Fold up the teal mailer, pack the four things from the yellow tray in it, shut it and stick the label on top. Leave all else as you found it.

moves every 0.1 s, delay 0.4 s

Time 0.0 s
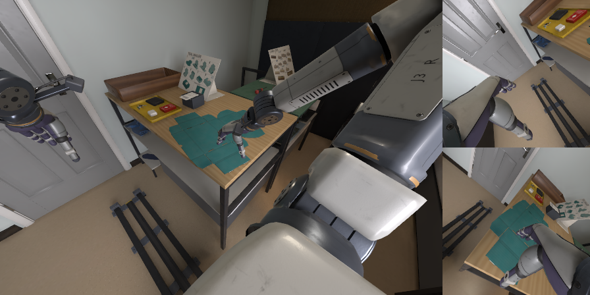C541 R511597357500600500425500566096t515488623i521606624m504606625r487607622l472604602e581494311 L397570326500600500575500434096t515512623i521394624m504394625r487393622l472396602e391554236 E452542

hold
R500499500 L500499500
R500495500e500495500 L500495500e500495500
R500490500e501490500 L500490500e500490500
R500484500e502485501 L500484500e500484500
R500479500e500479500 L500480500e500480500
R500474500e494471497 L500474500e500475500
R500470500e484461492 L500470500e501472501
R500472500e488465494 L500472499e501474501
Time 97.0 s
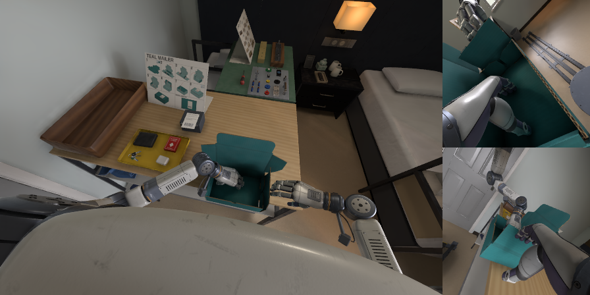C557 R559652290455588517418452530081t515499625i521593626m504596625r488595622l473593608e601620198 L511678309502600508402501519087t515505625i520402625m504402625r487401622l473402606e418627271 E511557

R481524513498495495500t501517495m500490499
R486523510498496496500t500502498i500496499m500495499l500499500
R492519508499497496500t499485503i500504501m500498501r500495500l500496501
R492521506499498497500t496475505i501509501m500502501r500494500l500495501
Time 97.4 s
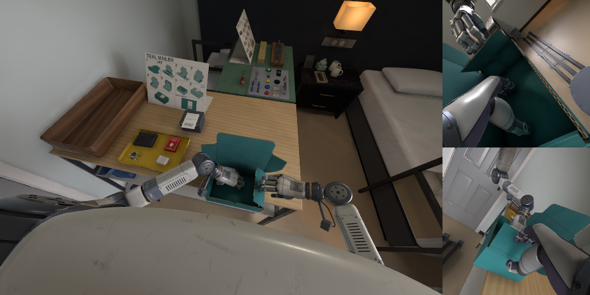C557 R548658296458590512413457524033t517533622i520577625m504585625r488590622l472591608e599624207 L511678309502600508402501518087t515505625i519402625m504402625r487401622l473402606e418627271 E511557

R491523507499500496500i501506500m500499500r500492500l500495501
R491528506498500493500t493470507m500498500l500497500
R491533505497500489500t491468507i500496500m500495500r500494500l500493500
R493536504496500488500t489463507
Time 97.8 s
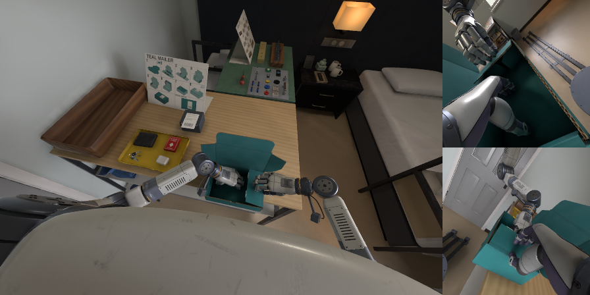C557 R546661299462592510410461521029t521537618i521580626m504582625r488585622l472587609e598625214 L511678310503600509402501518087t514506624i519403625m504403625r487401622l473402606e417627272 E511557

R500502506499500500500t487456507l500496500 L500502505499500500500
R500501505500500504500t485452508i500499500
Rt486452506
Rt485460500
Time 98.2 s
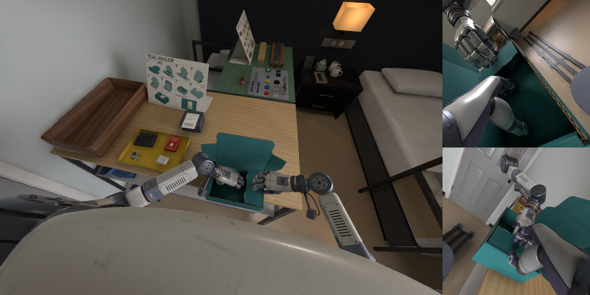C557 R546662300474596507406474522022t522541615i521578626m504578625r488578622l472580609e599626217 L511678311503600509402501518087t513505624i519403625m503403625r487401622l473402606e418627273 E511557

R505514501t483461498
Rt483461497 Lt499500500
Rt484461496 Lt500499500i500501500
Rt483461496 L501504503m500501499
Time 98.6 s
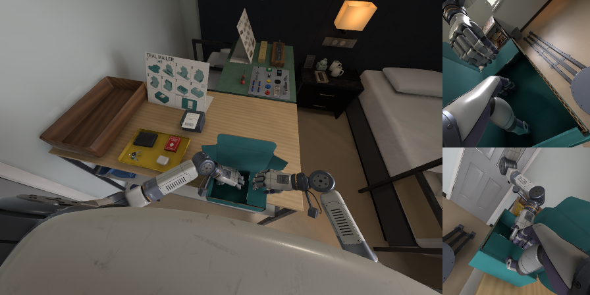C557 R546658299470595506408469522036t520526623i521577625m504577625r488578622l472580609e601625215 L512678310503600509402501518086t516503625i521402625m504401626r487401622l473402606e419627271 E511557

R505516503500499494500t483463496 L499509503t500498500
R504518503498499486500t482465497 L496516503t500499500
R503519504496499480500t483467497 L495519503t500502500i500498500m500499500
R503519505496500479500t484469498 L494520503
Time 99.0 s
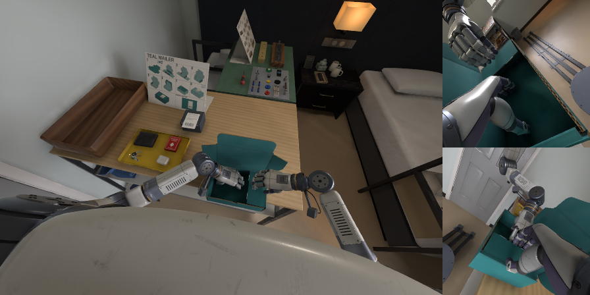C557 R545658299470595506408469523038t519524623i521577625m504577625r488578622l472580609e601625216 L512678310503600509402501518086t515503625i521403625m504402625r487401622l473402606e419627271 E511557

R503520506495499479500t485471498 Li501498500
R500519505495499480500t490483498e492505517 L495520504t501503499
R499514505495499480500t506504501e490506520
R498510503495500479500t512513503 Li501497500
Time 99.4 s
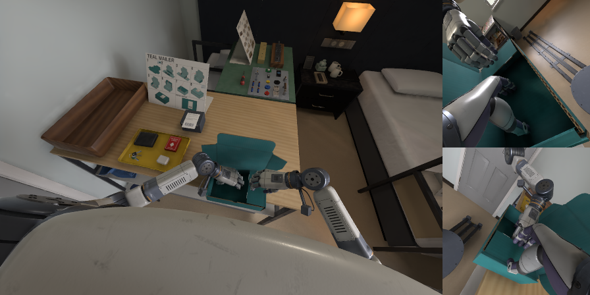C557 R545661300495600503403494523057t508506623i521578625m504577625r488578622l472580609e601625222 L511678311502599510402501518086t514503625i520403625m504402625r487401622l473402606e419627272 E511557

R498508503495500478500t511514503
R499506503494500478500t506505501i500501500m499503501r500502500l500502500 Lt500503499
R501505503495500483500t503510500i500493499m500498500r500493500l500493500 Li500497499
R503503503497501490500t502517499i500488498m500495500
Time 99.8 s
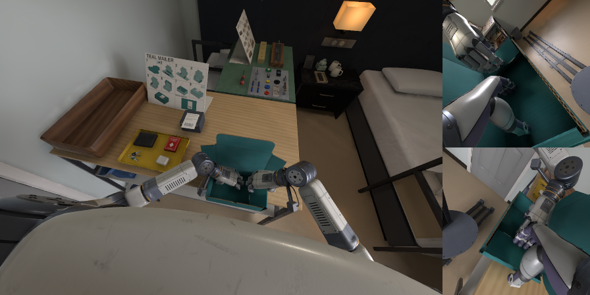C557 R544664299516599498404516522059t509502623i521577625m505576624r488578622l472580609e598627229 L511678311503600509402501518087t515504624i521403626m504402625r487401622l473402606e418627272 E511557

R505502502t501514499i499491499m500496500r500495500l500495500 Lt499504500
R506502501500500500500t501504500i500502501m500503501r500505500l500505500
R505501501500500503500t500492500i500515501m500511501r500513500l501511501
R505501501500500503500t500497501i500509501m500505501r500506500l500507500
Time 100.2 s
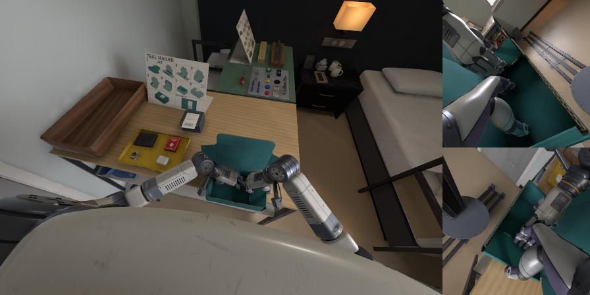C557 R545664299537593493410538521048t515512624i521574625m504576624r488573622l472575609e594628236 L511678310503600509402501518087t516504624i522402625m504402625r487401622l473402606e418627271 E511557

R504501502500500503500t500488500i500517499m500511500r500512499l501509499 Lt498504499
R504501502500500503500t500498500i500504500m500503500r500502499l500505499 Lm499498501
R505501502500500503500t500490500i500510500m500513500r500511500l500508499
R505501501500500503500t500497500i500501500m500507500r500503500l500502500 Lm499497501
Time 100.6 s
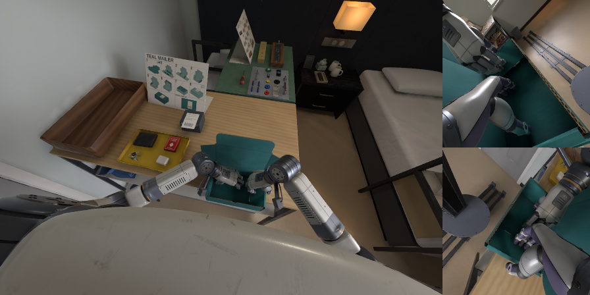C557 R546664298535593494409536521054t515513625i521581625m504582625r488581622l473583610e596628235 L511678310502600509402501518088t516504625i521401625m504403625r487401622l473402606e418627271 E511557

R505501502500500503500t500490500i500508500m500514499r500509500l500506498 Lt498504499
R504501502500500503500t500495500i500504500m500508499r500504500
R504501502500500503500t500491500i500509500m500511499r500508500l499508497 Lm500496501
R504501502500500503500i500507500m500502500 Lt498503499i500501500m500495501
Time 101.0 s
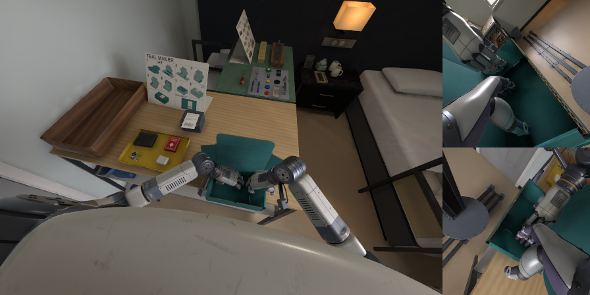C557 R548664298531595494408532521071t515505625i521590625m504593625r488590622l473590609e597627233 L511678310502600509402501518089t516505624i521400625m504403625r487401622l473402606e418627271 E511557

R503501502i500506500m500498501
Lt497503499i500502500
R500502503500500500500 Lm499494501
Ri500498500m500497500
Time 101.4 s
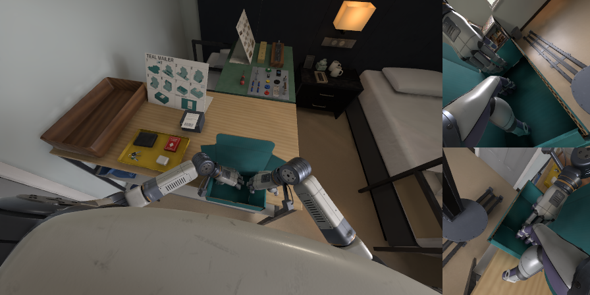C557 R549664298527596495406528522091t515495625i521600625m504602625r488598622l472598606e599626231 L511678310502600510402501517089t516505624i521400625m504403625r487401622l473402606e418627271 E511557

Rm500497500 Li500501501
Ri500498500m500496500 Lm500493501
Li500502501
hold
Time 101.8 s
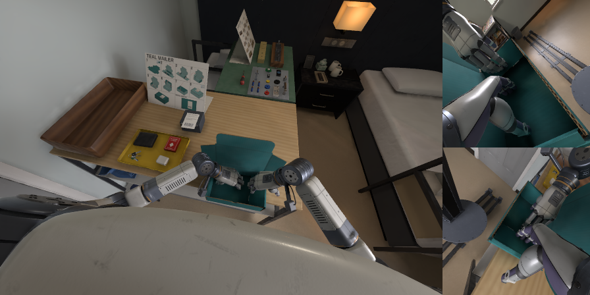C557 R550664298527596495406527522090t515495625i521600626m504600625r488598622l472598606e600626230 L511678310503600510402501517088t515505624i521401625m504403625r487401622l473402606e418627271 E511557

Rt500503500i500497500m500495500r500498500l500499501 Lm500493501
R501504503501500506500t500506501m500497500 Lm499492501
R502507503502500513500t501518502i500491502m500494501r500495500l501496502
R503509503503501519500t501530500i500485501m500491500
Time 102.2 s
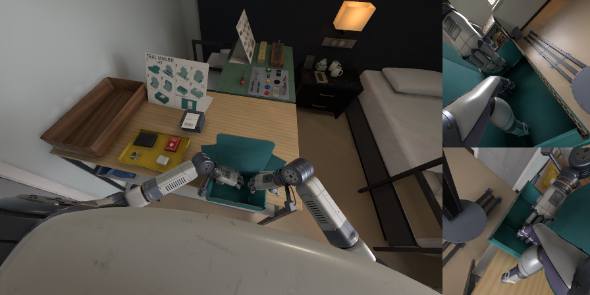C557 R550664298527596495406527522089t515495625i521599625m504599625r488598622l472598606e600626230 L511678310503600509402501517088t515505624i521401625m504403625r487401622l473402606e418627271 E511557

R502510503504501521500t502536497i499480501m500489500r500495500l500496502e502497475
R501510503504500521500t501524497i500485500l500497501e499498477 Lm500491500
R500511503504500520500t500506499i500493500m500498500
R500509504503500515500t499494500i500498499r500498500 Lt497504499
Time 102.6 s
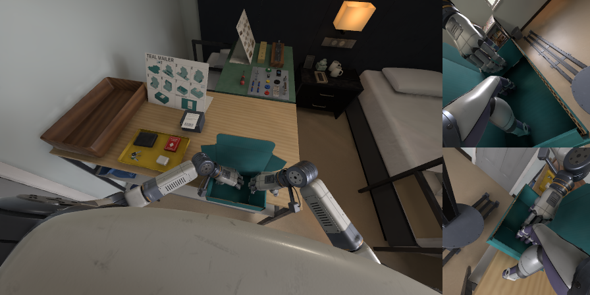C557 R550666298513599498403513522066t515511626i521592627m504593626r488594622l472595607e602625225 L511678310503600510402501517088t515505624i521401626m504403625r487401622l473402606e418627271 E511557

R498508505502500509500t499487501i500499499m500498500r500494500l500497500
R496506505501500504500t499482500i500502499r500493500l500497500
R495505505500500503500t499487500i500499499m500494500r500491500l499495500
R496504505l500494500 Lm500501500
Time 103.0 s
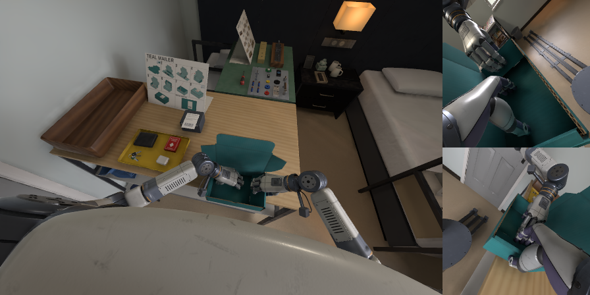C557 R549669298488599503403487523039t516530624i521581627m504586625r488591622l473589609e601625218 L511678310503600510402501517089t515505624i521402626m504400625r487401622l473402606e417627271 E511557

R496504505500500502500t500501500i500500499r500497500l499504498 Lm500506500
R496504505500500503500t500503500i500499500m499500500r500495500l499499498 Lm500507500
R496505505500500503500t501508499i500497500m500499500 Li501501500m500506500
R498504505500500502500 Lm500505500
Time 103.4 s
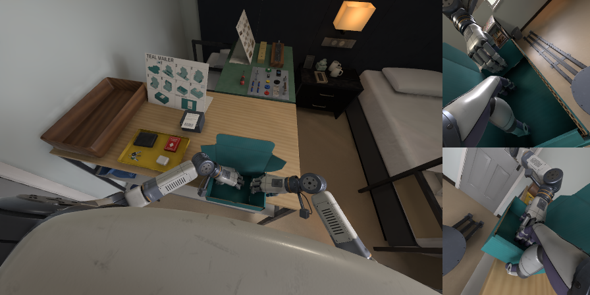C557 R547670299483598504404482522052t515514624i521581625m504581625r488581622l474578612e600625218 L511678310503600509402501517092t515505624i521402626m504395625r487401622l473402606e418627271 E511557

R499503504t500506499i500496500m500498500r500499500l499501499
Rt500506500i500496500m500497500r500499500l500497499 Li501500500
Rt500507500i500495500r500498500 Lt497502500m500503500
Rt500508499i500495500m500497500l500497500
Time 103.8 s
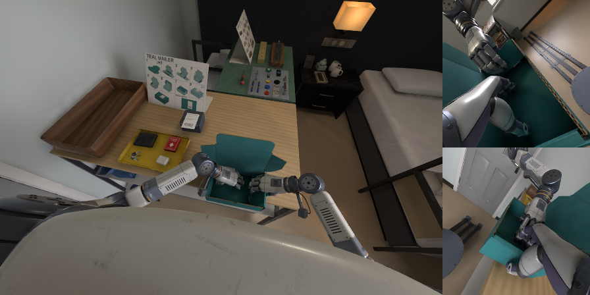C557 R546671299479598504405479522045t515519624i521579625m504581625r488578622l473579610e599626218 L511678310503600509402501517089t515506624i521402625m504400625r487401622l473402606e418627271 E511557

Rt500507499m500497500l500498500
Rt500504499i500498500m500498500
Rt500502500r500499500 Lt497502499i501499500m500500501
Ri500501500m500501500
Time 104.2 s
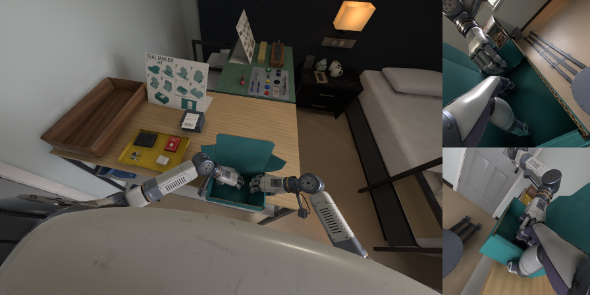C557 R546672299479598504405479522041t515521624i521576625m504578625r488576622l473576609e599626218 L511678310503600509402501517088t515506625i521402625m504403625r487401622l473402606e417627271 E511557

R499502504499500498500t500505500i500499500m500499500
R500505507499500495500t500507499r500499500
R501508509498500492500t500513497i500494499m500497499r500498499 Lt497501499m500499501
R501509510498500492500t500517496i500492499m500496499r500497499 Lt497501498i501499500
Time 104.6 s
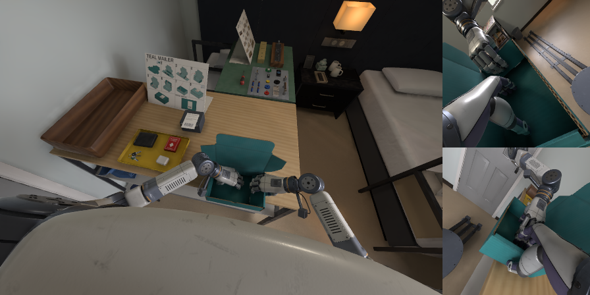C557 R546672299479598504405479522040t515521624i521575625m504577625r488575622l473574609e599626218 L511678310503600509402501517088t515506625i521402625m504403625r487401622l473402606e417627271 E511557

R501508509498500492500t500519495i500489498m500494499l500498500
R500506506498500494500i500490498l500497500 Li501499500
R500505505498500496500t499517495i500491498m500495499r500498500l500496500 Lt497500500
R500503504499500498500t499518495m500496499l500496500 Lm501499501
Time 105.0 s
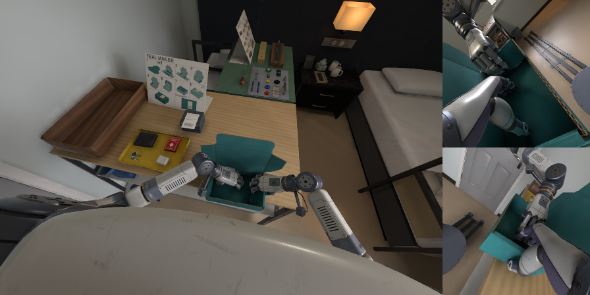C557 R547674301489599503403488523030t517527623i521571625m504573624r488573621l473574609e599626221 L511678310503600509402501517089t515506624i521402625m504402625r487401622l473402606e417627271 E511557

R500502504t499518495i499494499m500496500 Lt497499501
R500502504t499518494i499492498r500498500l500497500
R500502504t499519494i499490498m500496500 Lm500498501
R501502504t499520493i500488497m500494498r500498500l500497500
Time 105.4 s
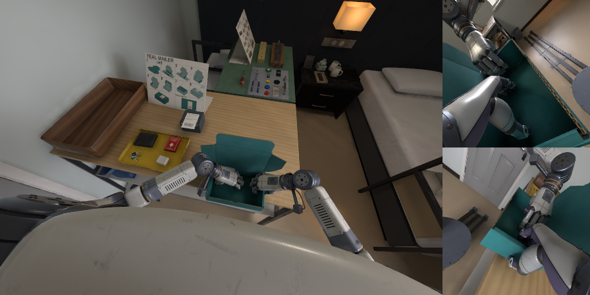C557 R548675301494600501403494523018t517533622i521565624m504568623r488571621l473570609e599626223 L511678311503600509401502517089t515506623i521402625m504402625r487401622l473402606e417627271 E511557

R501502504500500499500t499521492i500488496r500498500 Lt497499500
R501502504t500522492i500486496m500493498r500498500l500497500
R501502504t500522491r500498500 Li500499500
R502502504t500523491i499485496m501493498r500498500
